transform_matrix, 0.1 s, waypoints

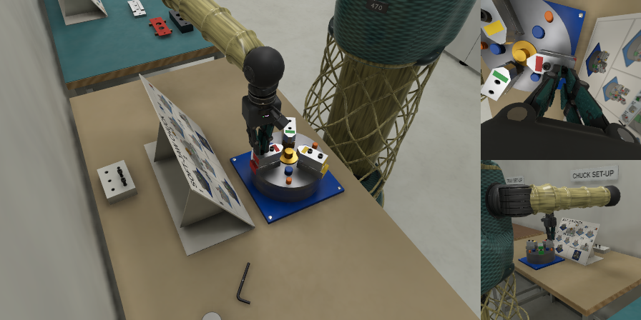R 656 -76 165, 1 1 -100, 83 -56 0, 11. Base. Camera 1197 246 832, -53 -37 -76, -58 81 1
matrix: 0.556 0.831 0.007 0.656 0.831 -0.556 0.009 -0.076 0.011 0.001 -1.000 0.165; gripper: 0.011
base: 0.000 0.000 0.000

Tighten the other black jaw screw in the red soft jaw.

matrix: 0.670 0.743 0.004 0.655 0.743 -0.670 0.005 -0.075 0.006 -0.001 -1.000 0.163; gripper: 0.000
